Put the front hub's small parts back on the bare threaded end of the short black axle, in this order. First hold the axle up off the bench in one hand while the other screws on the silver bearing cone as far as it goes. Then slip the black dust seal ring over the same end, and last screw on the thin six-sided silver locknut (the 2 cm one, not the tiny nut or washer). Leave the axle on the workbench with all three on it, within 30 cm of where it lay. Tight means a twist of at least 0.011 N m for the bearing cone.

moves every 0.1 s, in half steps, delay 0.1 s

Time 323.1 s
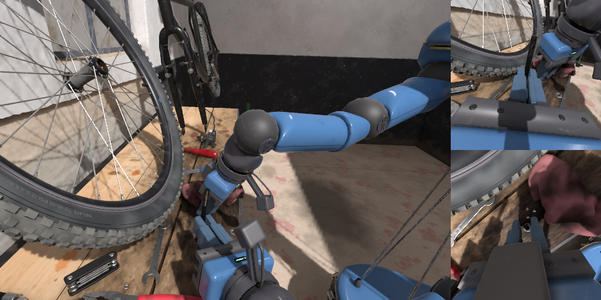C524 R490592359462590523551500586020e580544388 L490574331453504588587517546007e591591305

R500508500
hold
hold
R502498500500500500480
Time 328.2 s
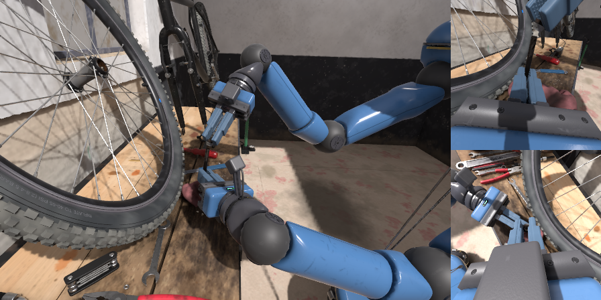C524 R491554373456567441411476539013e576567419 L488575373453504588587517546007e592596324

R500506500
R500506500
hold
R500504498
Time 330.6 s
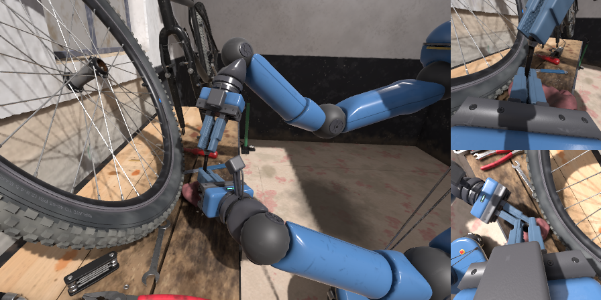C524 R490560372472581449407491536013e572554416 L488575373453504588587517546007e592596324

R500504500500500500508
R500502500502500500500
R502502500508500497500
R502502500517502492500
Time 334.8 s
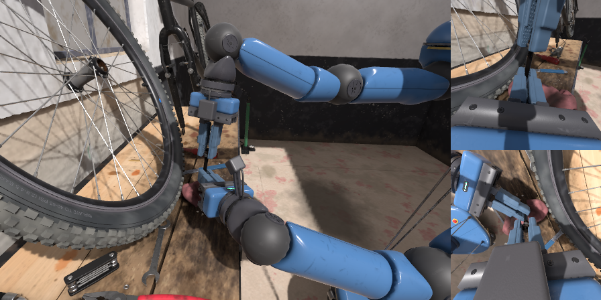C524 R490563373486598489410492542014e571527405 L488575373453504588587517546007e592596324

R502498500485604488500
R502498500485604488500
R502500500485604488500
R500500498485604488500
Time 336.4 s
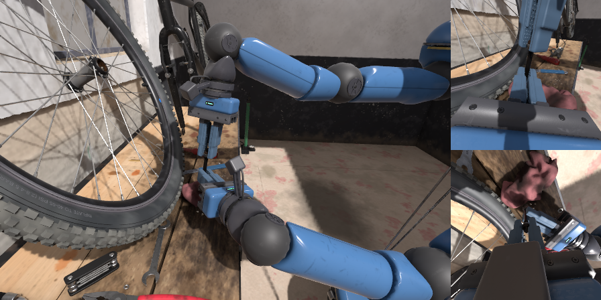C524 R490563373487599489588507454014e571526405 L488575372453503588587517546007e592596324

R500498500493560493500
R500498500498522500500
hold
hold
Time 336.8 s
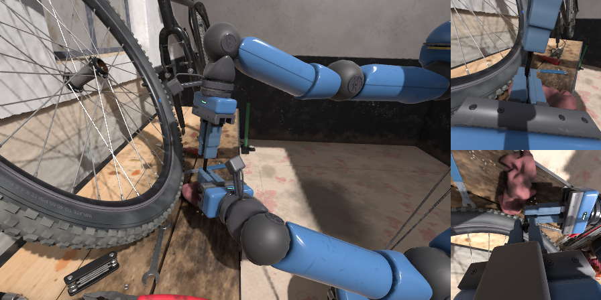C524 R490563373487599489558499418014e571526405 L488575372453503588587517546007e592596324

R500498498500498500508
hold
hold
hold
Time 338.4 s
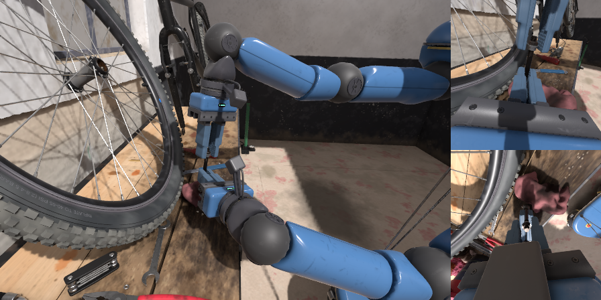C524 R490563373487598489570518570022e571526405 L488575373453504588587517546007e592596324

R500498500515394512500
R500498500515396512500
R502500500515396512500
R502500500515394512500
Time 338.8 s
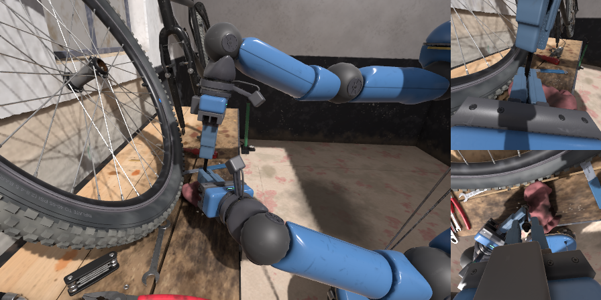C524 R490563373486598489497511599022e571527405 L488575373453504588587517546007e592596324

R500500500515396512500
R500498500515396512500
R500498500515394512500
R502498500515394512500
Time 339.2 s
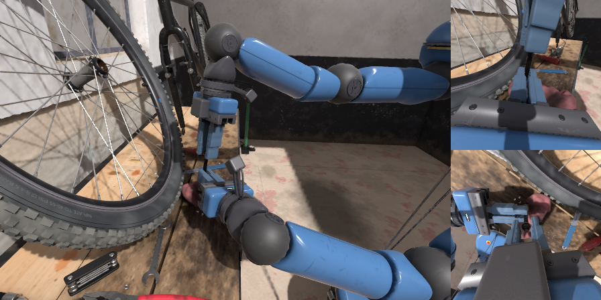C524 R490563373486598489427498568022e571527405 L488575373453504588587517546007e592596324

R502498500515396512500
R500500500515396512500
R500500498515396512500
R502500500513396512500
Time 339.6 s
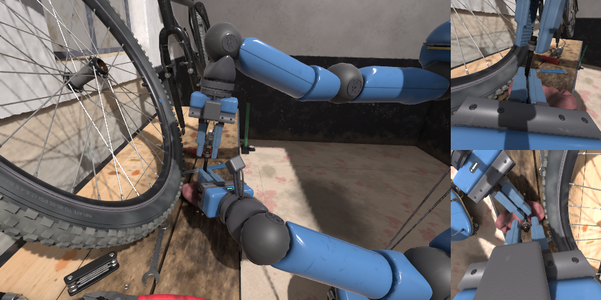C524 R490563373487598489401486495022e571526405 L488575373453504588587517546007e592596324

R502498500513394512500
R500498500515394512500
R500498500515402512500
R500500500509440507500
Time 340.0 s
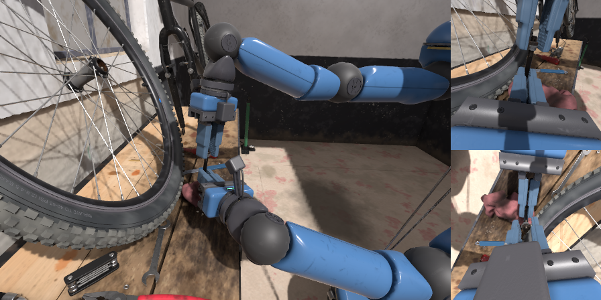C524 R490563373487598488437483425022e571526405 L488575373453504588587517546007e592596324

R500500500502480502500
hold
R502498500500500500497
hold
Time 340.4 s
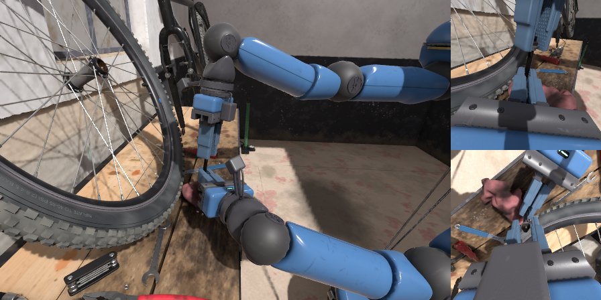C524 R490563373487598488459484410022e571526405 L488575373453504588587517546007e592596324

hold
hold
R500500500500500500497
hold
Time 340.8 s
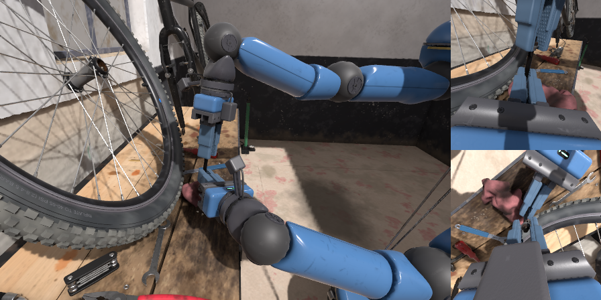C524 R490563373487599489460484410019e571526405 L488575373453504588587517546007e592596324

R500498500500500500497
hold
R500498500500500502497
hold
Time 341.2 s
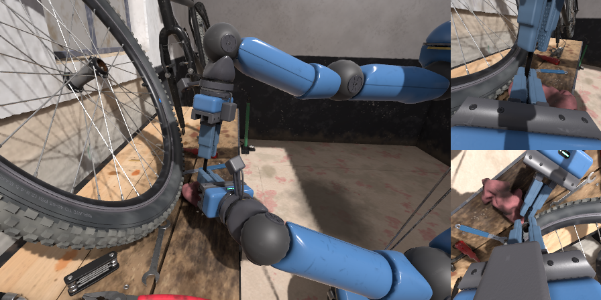C524 R490563373487599489460484410014e571525405 L488575372453504588587517546007e592596324

R500498500498508500500
R500498500493544495500
R500498500489582490500
R500498500487600488500
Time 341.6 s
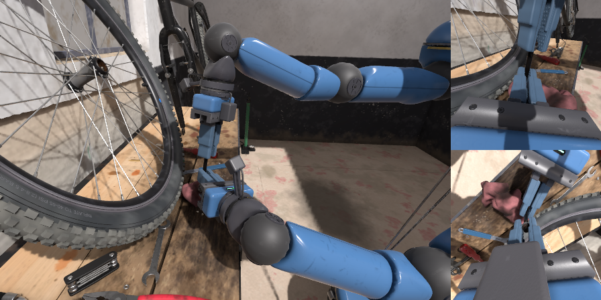C524 R490563373487598488447483417014e571527405 L488575373453504588587517546007e592596324

R500498500485604488500 L502498500
R502498500485606488500
R502498500485606488500
R500500500485604488500
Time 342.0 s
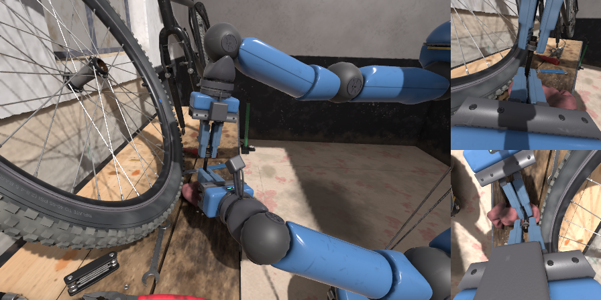C524 R490563373487598488403485480014e571526405 L488575373453504588587517546007e592596324

R500500498485604488500
R500498500485606488500
R500498500485604488500
R502498500485604488500
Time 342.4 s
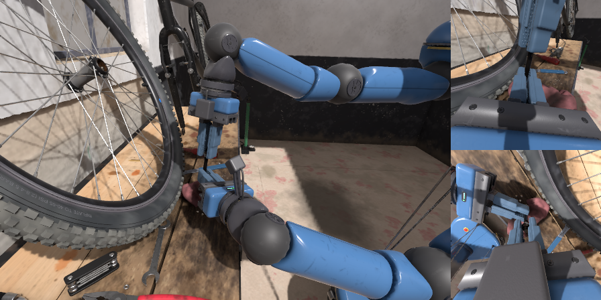C524 R490563373487598488418495557014e571527405 L488575373453504588587517546007e592596324

R502498500485606488500
R500498500485604488500
R500498498485604488500
R500498500485604488500
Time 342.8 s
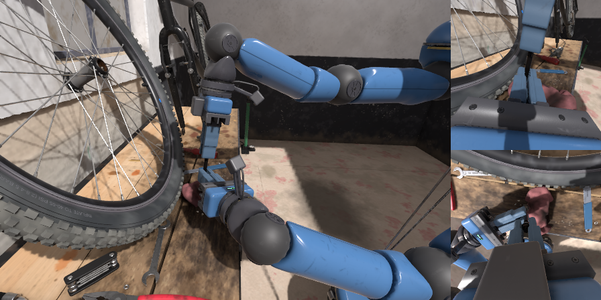C524 R490563373486598489483509598014e571527405 L488575373453504588587517546007e592596324

R502498500485604488500
R502498500485604488500
R500498500485606488500
R500498498485606488500
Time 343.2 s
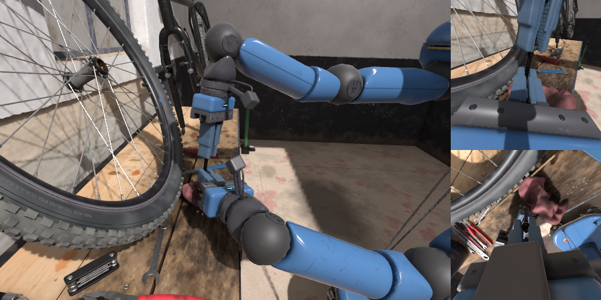C524 R490563373486598489558517580014e571527405 L488575373453503588587517546007e592596324

R500498498485604488500
R502498498485604488500
R502498500485604488500
R500498500485604488500
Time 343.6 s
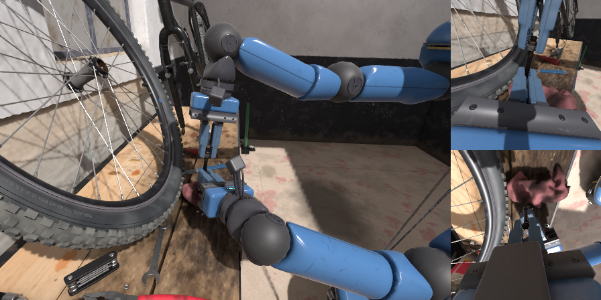C524 R490563373487599489598514512014e571526405 L488575372453503588587517546007e592596324

R500498500485606488500
R500498500485604488500
R500498500487598490500
R500498500493562495500
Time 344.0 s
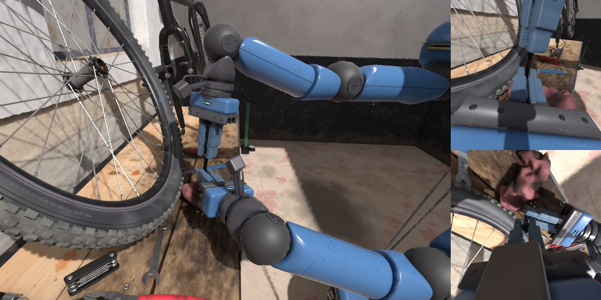C524 R490563373487599489578503437014e571525405 L488575372453504588587517546007e592596324

hold
hold
R500498498500500500500
hold
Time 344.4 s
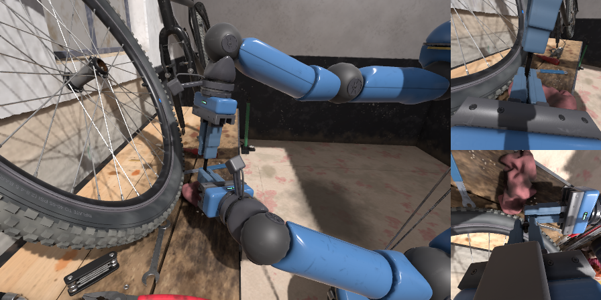C524 R490563373487599489558499419014e571526405 L488575373453504588587517546007e592596324

hold
R500498500500500500508
hold
hold
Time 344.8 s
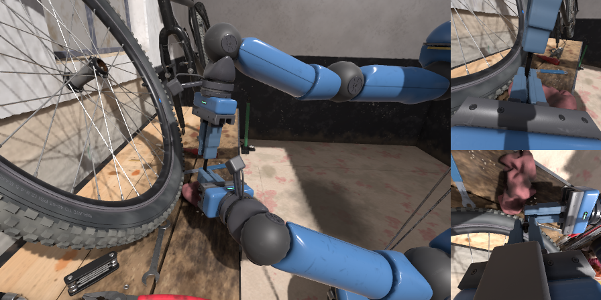C524 R490563373487599489558499418014e571525405 L488575372453503588587517546007e592596324

hold
R502498500
hold
R502500500500492500500
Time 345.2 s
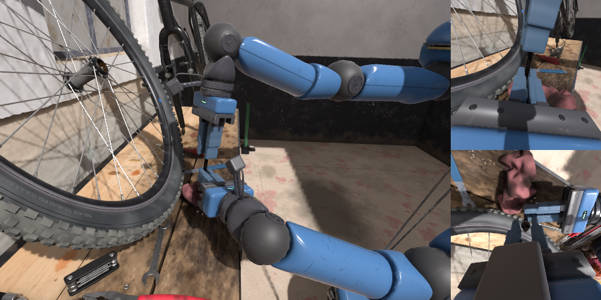C524 R490563373487599489558499418022e571525405 L488575373453504588587517546007e592596324

R500500500505456505500
R500500500511416510500
R502498500515398512500
R502498500515396512500
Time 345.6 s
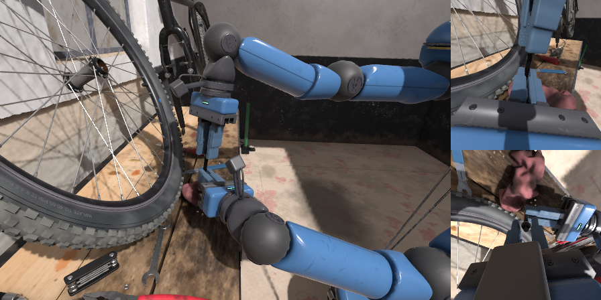C524 R490563373487599489581504442022e571525405 L488575373453504588587517546007e592596324

R500500500515396512500
R500500500513396512500
R502498500513396512500
R502498500515394512500
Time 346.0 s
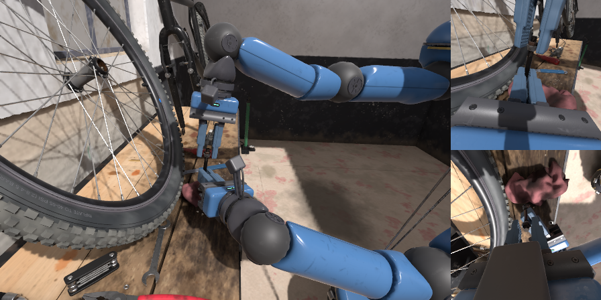C524 R490563373487598489597515517022e571526405 L488575373453504588587517546007e592596324

R500500500515394512500
R500500500515396512500
R500498500515396512500
R502500500515396512500
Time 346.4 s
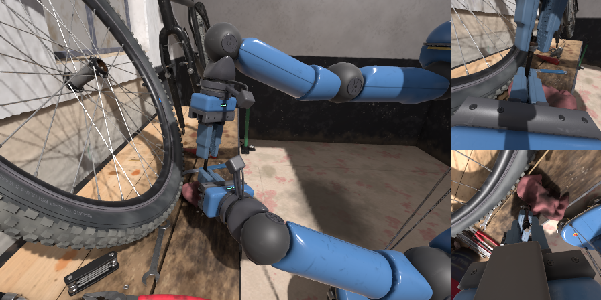C524 R490563373487598489554517583022e571526405 L488575373453504588587517546007e592596324

R502498500515396512500
R500500500515396512500
R500498500515394512500
R502500500515394512500
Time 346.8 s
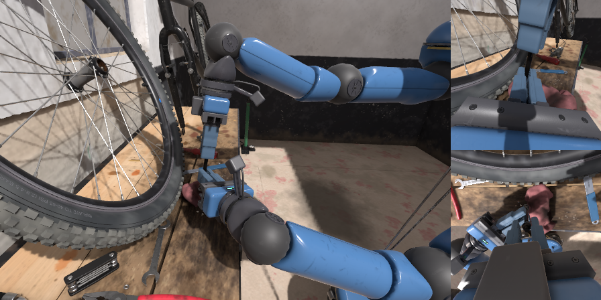C524 R490563373486598489478508597022e571527405 L488575373453504588587517546007e592596324

R502498500515396512500
R500500500515396512500
R500498500515396512500
R500498500515396512500
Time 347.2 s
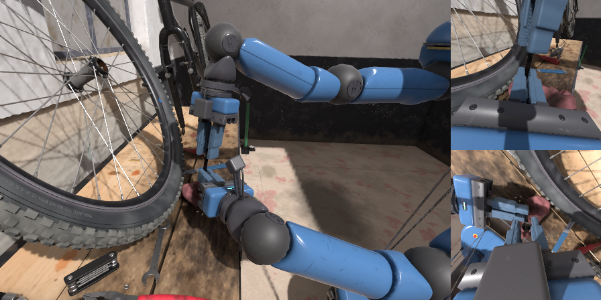C524 R490563373486598489415494552022e571527405 L488575373453504588587517546007e592596324

R500498500513396512500
R502500500513396512500
R502500500515396512500
R500500500515396512500
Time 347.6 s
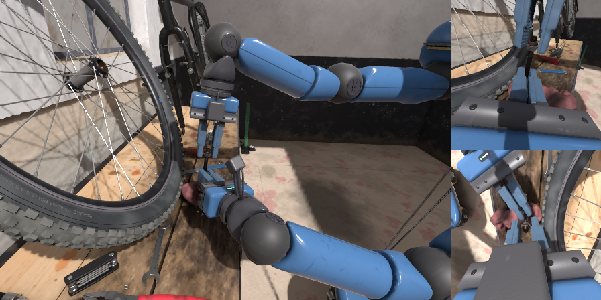C524 R490563373487598488404484475022e571527405 L488575373453504588587517546007e592596324

R500498500515394512500
R502498500515402512500
R502498500509440507500
R500500500502478502500
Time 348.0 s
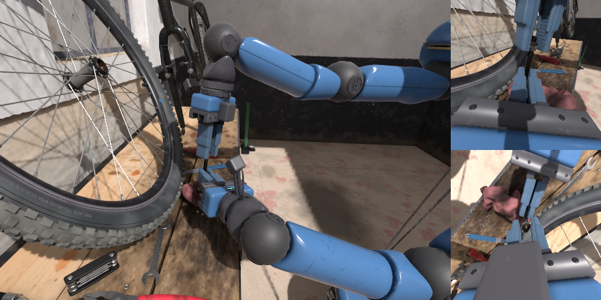C524 R490563373487598489451484414022e571526405 L488575373453504588587517546007e592596324

hold
R500498500500500500497
R502498500
hold
